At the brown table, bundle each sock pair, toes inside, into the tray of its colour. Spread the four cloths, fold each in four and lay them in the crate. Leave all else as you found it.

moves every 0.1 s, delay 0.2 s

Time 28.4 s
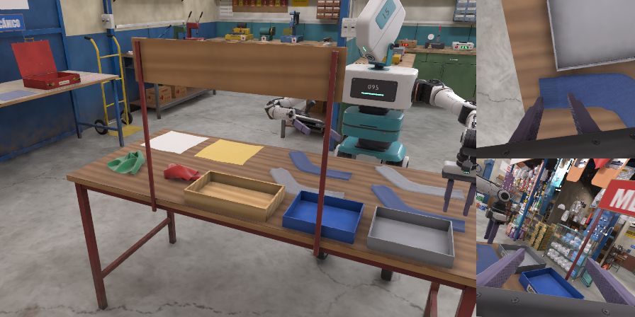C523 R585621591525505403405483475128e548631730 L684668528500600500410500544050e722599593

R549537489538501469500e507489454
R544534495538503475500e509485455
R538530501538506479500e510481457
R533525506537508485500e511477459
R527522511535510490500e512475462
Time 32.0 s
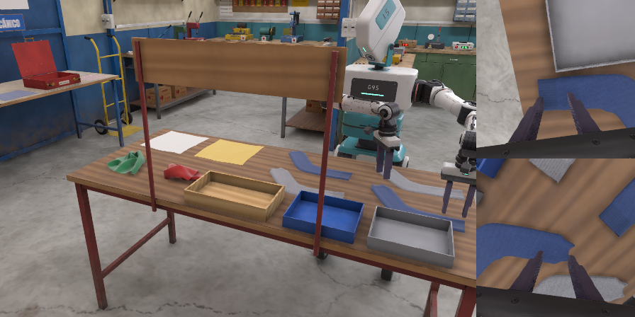C523 R646664592507600501492499600052e602599655 L683669528500600500410500544050e721600593

R500521499499501499500e499513501 L500517500
R500515500499500500497e499508501 L500514500
R499508500 L500508501
R500503500500500500500
hold
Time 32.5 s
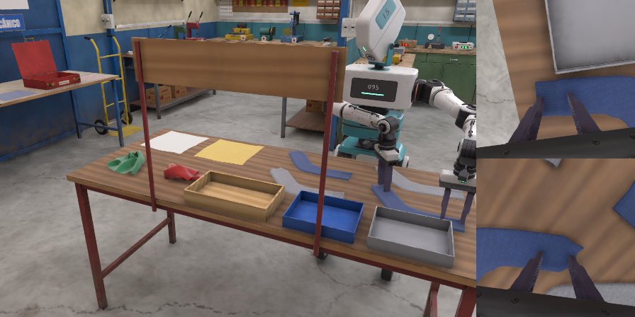C523 R647676591509600501498500600052e604605655 L683676528500600500410500544050e720603593

hold
hold
hold
R500500500 L500501499
R500502500
R500503500 L500502500
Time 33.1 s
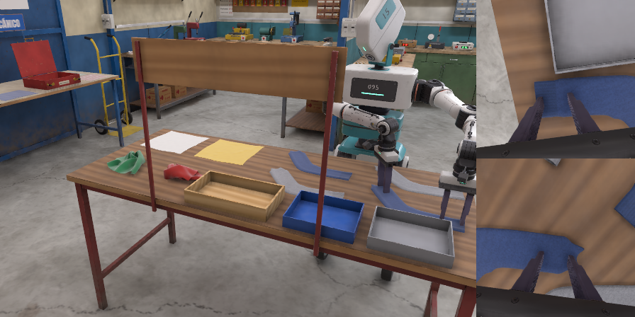C523 R647677591509600501498500600049e604605655 L683677528500600500410500544050e720603593

R500503500 L500502501
R500503500 L500502500
R501503500
R501503500 L500502500
R500503500 L500502500
